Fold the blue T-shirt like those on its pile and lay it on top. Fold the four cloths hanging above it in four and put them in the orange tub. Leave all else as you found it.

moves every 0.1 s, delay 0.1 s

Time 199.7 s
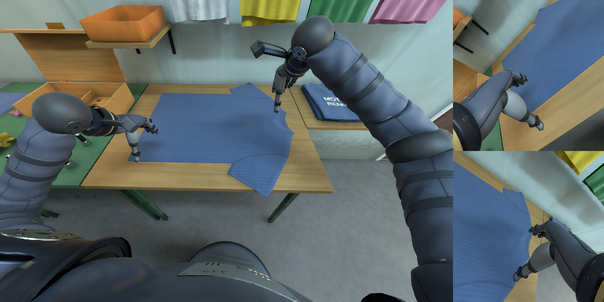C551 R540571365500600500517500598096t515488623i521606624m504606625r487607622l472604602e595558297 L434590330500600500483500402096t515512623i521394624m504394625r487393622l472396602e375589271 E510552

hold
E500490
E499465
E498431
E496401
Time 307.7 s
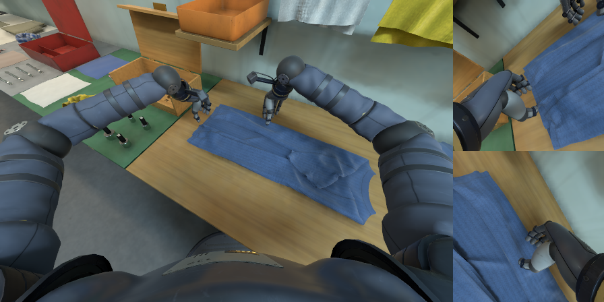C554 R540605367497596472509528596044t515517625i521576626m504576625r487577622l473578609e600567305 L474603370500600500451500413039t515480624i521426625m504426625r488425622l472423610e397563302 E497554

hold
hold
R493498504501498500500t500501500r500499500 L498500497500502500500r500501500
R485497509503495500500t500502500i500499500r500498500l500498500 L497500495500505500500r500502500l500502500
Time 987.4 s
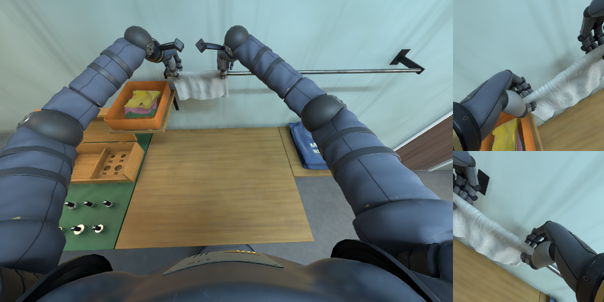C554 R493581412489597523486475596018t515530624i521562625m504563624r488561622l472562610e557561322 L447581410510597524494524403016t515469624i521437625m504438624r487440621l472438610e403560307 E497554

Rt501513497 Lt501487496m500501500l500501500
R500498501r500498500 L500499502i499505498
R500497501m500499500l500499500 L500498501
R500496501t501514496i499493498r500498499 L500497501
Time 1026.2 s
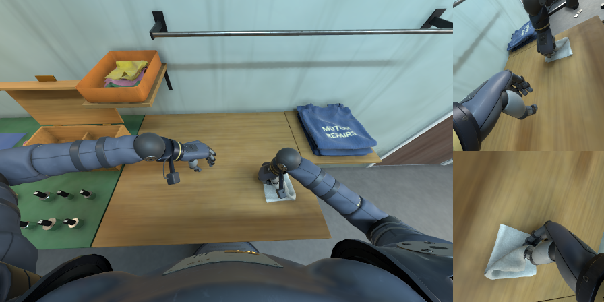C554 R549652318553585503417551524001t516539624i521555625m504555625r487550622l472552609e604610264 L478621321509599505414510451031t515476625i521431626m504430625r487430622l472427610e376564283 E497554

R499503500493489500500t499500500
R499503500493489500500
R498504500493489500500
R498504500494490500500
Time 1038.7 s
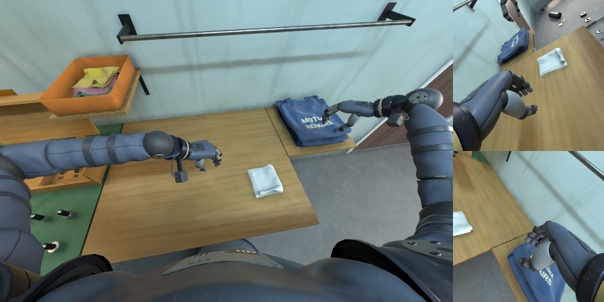C554 R603606358483598511432481571037t515521625i521572626m504572625r488573622l472576609e622589265 L485622321508600504411509454031t515476625i521431626m504430625r487430622l472428610e382566290 E497554

L539507503499507502500t500499500i500501500m500501500r500501500
L538508503499506502500e537504526
L538508503499505502500e539502524
L538509503500505502500
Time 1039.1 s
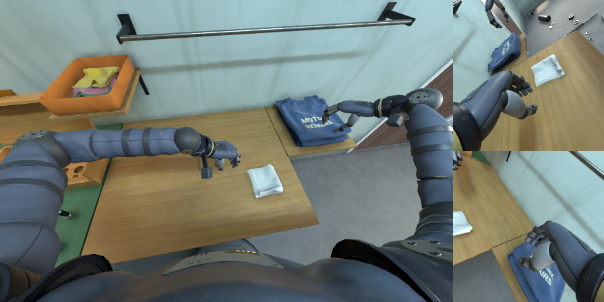C554 R603606358484598511432481571037t515521625i521572626m504572625r488573622l472576609e622589264 L504625322504600501407504464029t515476625i521432626m504431625r487431621l472428610e402569304 E497554

L537510503500505502500l500501500
L537511503499505503500
L537511503499505503500
L537512504500505502500
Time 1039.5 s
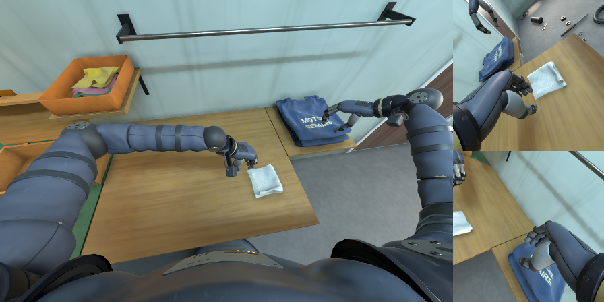C554 R603606358484598511432481571037t515521625i521572626m504572625r488573622l472576609e622589264 L520630324499600499404499471029t515476625i521432626m504431625r487431621l472429610e420571311 E497554

L536514504500505502500
L535516503500504503500
L535517503500504503500
L534518504500503502500e540505500
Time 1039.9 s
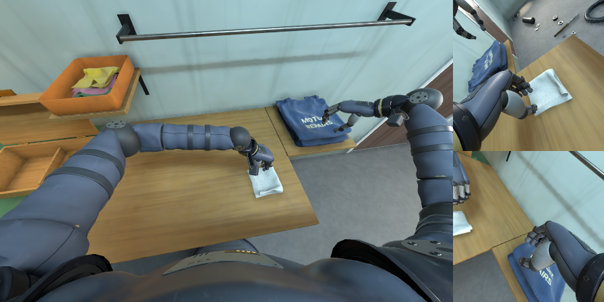C554 R603606358483598511432481571037t515521625i521572626m504572625r488573622l472576609e622589264 L533635325496600499403495477029t515476625i521432626m504431625r487431621l472429610e433573313 E497554

L533519504500502501500e537513495
L529518504e531526488
L524516502e527528486
L517513502e519518489
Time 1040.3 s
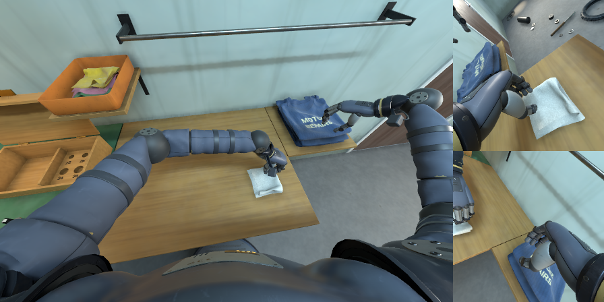C554 R603606358483598511432481571037t515521625i521572626m504572625r488573622l472576609e621589264 L547643327493600498402493481029t515476625i521432626m504431625r487431621l472429610e449580310 E497555

L511509501
L506505501
hold
hold
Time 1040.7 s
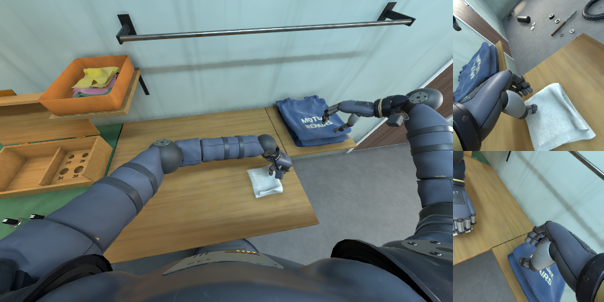C554 R603606358483598511432481571037t515521625i521572626m504572625r488573622l472576609e621589264 L553648327493600499402493481029t515476625i521432626m504431625r487431621l472429610e456585307 E497554

hold
hold
L501502500
L503505499
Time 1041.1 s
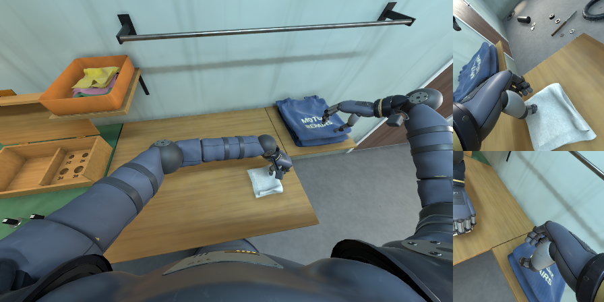C554 R603606358483598511432481571037t515521625i521572626m504572625r488573622l472576609e622589264 L553648327493600499402493481029t515476625i521432626m504431625r487431621l472429610e456585307 E497554

L505508498500499500500
L506510499
L505512500500499500500
L502513499
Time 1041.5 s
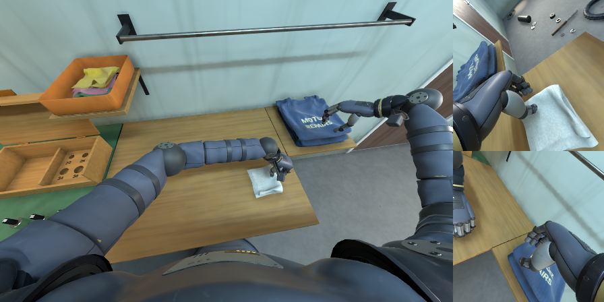C554 R603606358483598511432481571037t515521625i521572626m504572625r488573622l472576609e621589264 L555651327493600499402493480029t515476625i521432626m504431625r487431621l472429610e458587306 E497554

L500512499
L499510500e501509495
L499507500e500510494
L499505500e500508495
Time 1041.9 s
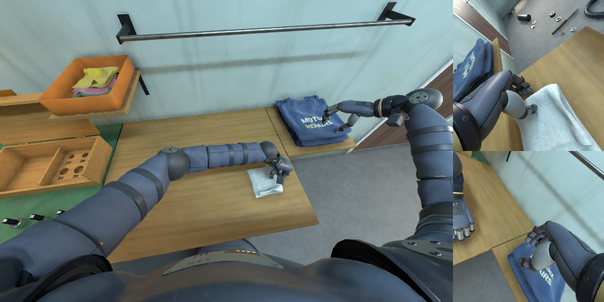C554 R603606358483598511432481571037t515521625i521572626m504572625r488573622l472576609e622589264 L556657327493600498402493479029t515476625i521432626m504431625r487431621l472429610e460591303 E497554

L499502500e500505497
hold
Lt500499499
hold
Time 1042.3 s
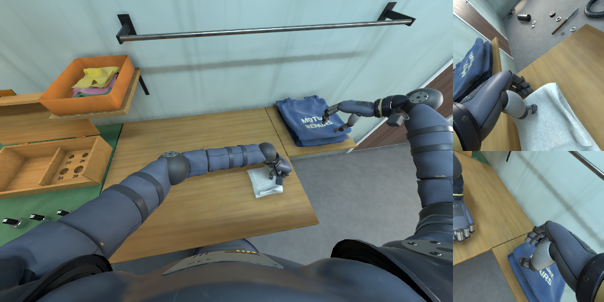C554 R603606358483598511432481571037t515521625i521572626m504572625r488573622l472576609e622589264 L556657327494600499402493479028t515475625i521432626m504431625r487431621l472429610e460592302 E497554

Lt500498500i500501500r500503500l500503500
L499501500t500494499i500504499m500501500r500507500l500507500
L498501500t501489498i500506498m500503499r500506500
Lt501485496i500508498m500504499
L498500499t501485496i500507498m500504499
